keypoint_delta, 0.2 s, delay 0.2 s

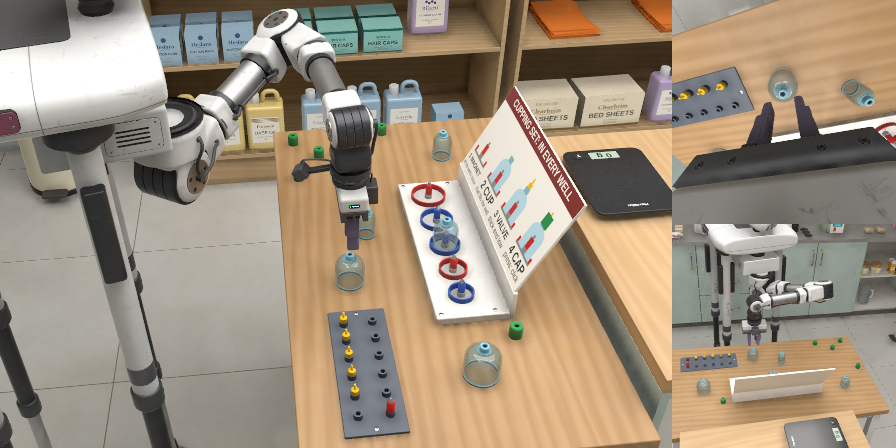R 13 883 1107, 1 100 0, -9 0 100, 30. Base. Camera 991, -1 61 79, 100 2 0

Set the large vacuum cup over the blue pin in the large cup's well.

R497511499498500498498500498
